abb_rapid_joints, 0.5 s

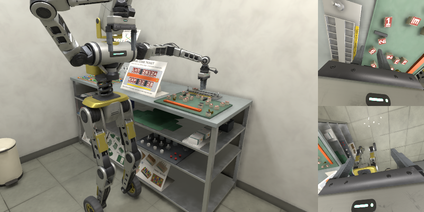R joints 148 38 -115 99 -45 99 -126, 364 -173 1267, 0 0 -100, 0 -100 0, 110. L joints 63 92 -78 73 -85 77 -17, 319 634 944, 0 0 -100, 5 -100 0, 37. Torso joints 463. Base. Camera 1060 -731 1326, -62 71 -34, 75 66 2
T_ROB_R: MoveAbsJ [147.9,38.5,-114.7,99.1,-45.4,98.5,-125.9], vmax, fine, tool0;
T_ROB_R: g_MoveTo 110.0;
T_ROB_L: MoveAbsJ [63.5,91.9,-77.6,72.6,-84.8,76.6,-16.7], vmax, fine, tool0;
T_ROB_L: g_MoveTo 36.8;
Set_torso [463.1];
Set_base [0.0,0.0,0.0];

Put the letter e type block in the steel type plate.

T_ROB_R: MoveAbsJ [147.9,38.5,-114.7,99.2,-45.3,98.5,-125.9], vmax, fine, tool0;
T_ROB_L: MoveAbsJ [72.1,78.3,-82.3,75.6,-90.7,79.3,1.1], vmax, fine, tool0;
Set_base [0.1,0.1,0.0];
